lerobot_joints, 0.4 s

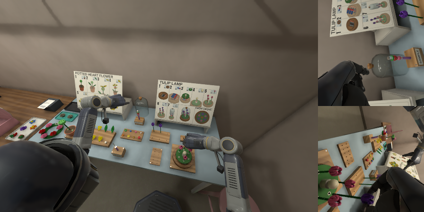R joints 29 11 -37 102 51 -83 -107, 444 -40 981, 55 23 -80, -35 94 3, 10, tips 15 29 124, 15 62 125, 7 45 63, -10 43 56, -22 42 51. L joints 78 37 -52 95 51 -67 -77, 521 449 1055, 46 44 -77, -69 72 0, 72, tips 15 12 123, 16 -105 124, 6 -44 75, -10 -40 66, -22 -39 60. Torso joints 708. Base. Camera 110 27 1572, 67 22 -71, 32 -95 0
{"right_j1.pos": 29.3, "right_j2.pos": 10.6, "right_j3.pos": -37.2, "right_j4.pos": 101.9, "right_j5.pos": 51.5, "right_j6.pos": -83.1, "right_j7.pos": -107.4, "right_grip.pos": 10, "right_thumb_x.pos": 15.3, "right_thumb_y.pos": 28.7, "right_thumb_z.pos": 124.5, "right_index_x.pos": 15.3, "right_index_y.pos": 61.9, "right_index_z.pos": 125.4, "right_middle_x.pos": 6.8, "right_middle_y.pos": 44.6, "right_middle_z.pos": 62.9, "right_ring_x.pos": -9.7, "right_ring_y.pos": 43.4, "right_ring_z.pos": 55.5, "right_little_x.pos": -22.1, "right_little_y.pos": 41.9, "right_little_z.pos": 50.5, "left_j1.pos": 78.0, "left_j2.pos": 36.7, "left_j3.pos": -52.1, "left_j4.pos": 94.8, "left_j5.pos": 51.4, "left_j6.pos": -67.3, "left_j7.pos": -76.8, "left_grip.pos": 75, "left_thumb_x.pos": 15.1, "left_thumb_y.pos": 12.3, "left_thumb_z.pos": 123.0, "left_index_x.pos": 15.6, "left_index_y.pos": -105.5, "left_index_z.pos": 123.8, "left_middle_x.pos": 5.9, "left_middle_y.pos": -43.9, "left_middle_z.pos": 74.7, "left_ring_x.pos": -10.1, "left_ring_y.pos": -39.8, "left_ring_z.pos": 66.3, "left_little_x.pos": -21.5, "left_little_y.pos": -39.0, "left_little_z.pos": 59.6, "t1.pos": 707.9, "forward.pos": 0.0, "left.pos": 0.0, "turn_left.pos": 0.0}

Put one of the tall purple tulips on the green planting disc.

{"right_j1.pos": 29.4, "right_j2.pos": 9.9, "right_j3.pos": -37.2, "right_j4.pos": 101.6, "right_j5.pos": 51.0, "right_j6.pos": -82.9, "right_j7.pos": -108.1, "right_grip.pos": 0, "right_thumb_x.pos": 16.0, "right_thumb_y.pos": 40.4, "right_thumb_z.pos": 121.2, "right_index_x.pos": 17.4, "right_index_y.pos": 50.7, "right_index_z.pos": 122.3, "right_middle_x.pos": 6.7, "right_middle_y.pos": 44.2, "right_middle_z.pos": 63.2, "right_ring_x.pos": -9.9, "right_ring_y.pos": 42.8, "right_ring_z.pos": 55.8, "right_little_x.pos": -21.7, "right_little_y.pos": 42.0, "right_little_z.pos": 50.4, "left_j1.pos": 78.0, "left_j2.pos": 36.7, "left_j3.pos": -52.1, "left_j4.pos": 94.8, "left_j5.pos": 51.4, "left_j6.pos": -67.3, "left_j7.pos": -76.8, "left_grip.pos": 75, "left_thumb_x.pos": 15.0, "left_thumb_y.pos": 11.9, "left_thumb_z.pos": 123.1, "left_index_x.pos": 15.8, "left_index_y.pos": -105.6, "left_index_z.pos": 124.2, "left_middle_x.pos": 5.9, "left_middle_y.pos": -43.9, "left_middle_z.pos": 74.6, "left_ring_x.pos": -10.2, "left_ring_y.pos": -39.9, "left_ring_z.pos": 66.3, "left_little_x.pos": -21.0, "left_little_y.pos": -39.3, "left_little_z.pos": 59.2, "t1.pos": 707.9, "forward.pos": -0.1, "left.pos": -0.1, "turn_left.pos": 0.0}
